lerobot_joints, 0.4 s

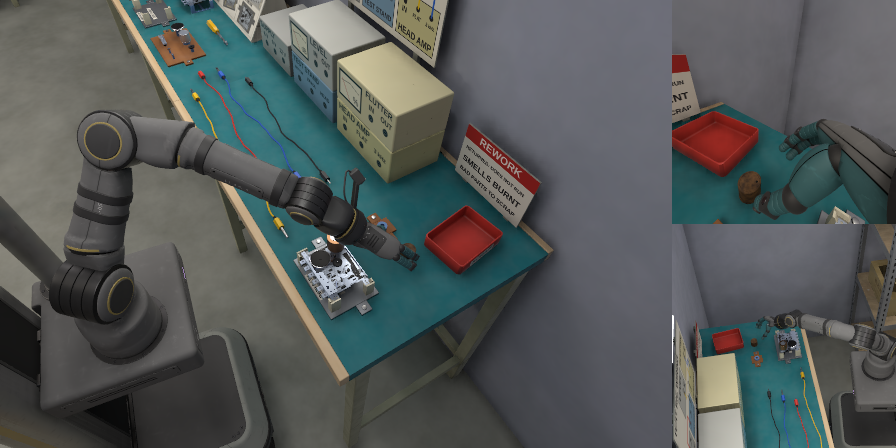R joints 126 -39 101 106 56 22 32, 591 -106 77, 56 22 -80, 36 -93 -1, 55, tips 12 6 105, 18 73 105, 4 73 106. Torso joints 355. Base. Camera 312 -489 757, 22 56 -80, 93 -37 0
{"j1.pos": 126.1, "j2.pos": -38.6, "j3.pos": 100.8, "j4.pos": 105.7, "j5.pos": 55.9, "j6.pos": 21.9, "j7.pos": 32.5, "grip.pos": 68, "thumb_x.pos": 12.3, "thumb_y.pos": 5.5, "thumb_z.pos": 104.6, "index_x.pos": 18.2, "index_y.pos": 73.5, "index_z.pos": 105.4, "middle_x.pos": 3.5, "middle_y.pos": 72.6, "middle_z.pos": 105.5, "t1.pos": 354.6, "forward.pos": 0.0, "left.pos": 0.0, "turn_left.pos": 0.0}

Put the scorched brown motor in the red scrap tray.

{"j1.pos": 127.8, "j2.pos": -38.1, "j3.pos": 103.8, "j4.pos": 106.6, "j5.pos": 57.9, "j6.pos": 18.9, "j7.pos": 30.3, "grip.pos": 69, "thumb_x.pos": 12.4, "thumb_y.pos": 4.7, "thumb_z.pos": 104.6, "index_x.pos": 18.2, "index_y.pos": 73.7, "index_z.pos": 105.4, "middle_x.pos": 3.6, "middle_y.pos": 72.8, "middle_z.pos": 105.5, "t1.pos": 354.3, "forward.pos": 0.0, "left.pos": 0.0, "turn_left.pos": 0.0}
